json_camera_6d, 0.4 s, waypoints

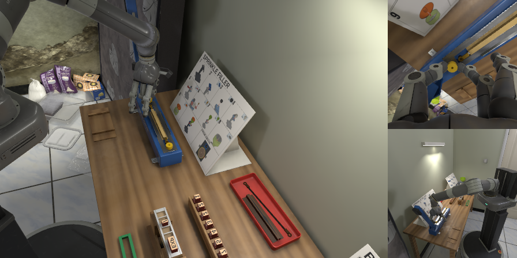R -187 -130 1274, -5 74 67, -35 61 -71, 18, tips 0 -22 175, 30 94 176, 0 19 177, -30 95 176. Base. Camera 868, 6 -74 -67
{"arm": {"position": [-0.187, -0.130, 1.274], "rotation": [0.935, 0.273, -0.225, -0.350, 0.614, -0.707], "gripper": 0.018, "thumb": [0.000, -0.022, 0.175], "index": [0.030, 0.094, 0.176], "middle": [0.000, 0.019, 0.177], "ring": [-0.030, 0.095, 0.176]}, "base": [0.000, 0.000, 0.000]}

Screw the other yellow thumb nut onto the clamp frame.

{"arm": {"position": [-0.189, -0.128, 1.274], "rotation": [0.935, 0.273, -0.225, -0.350, 0.615, -0.707], "gripper": 0.004, "thumb": [0.000, -0.010, 0.171], "index": [0.030, 0.094, 0.176], "middle": [0.000, 0.000, 0.169], "ring": [-0.030, 0.095, 0.176]}, "base": [0.000, 0.000, 0.000]}
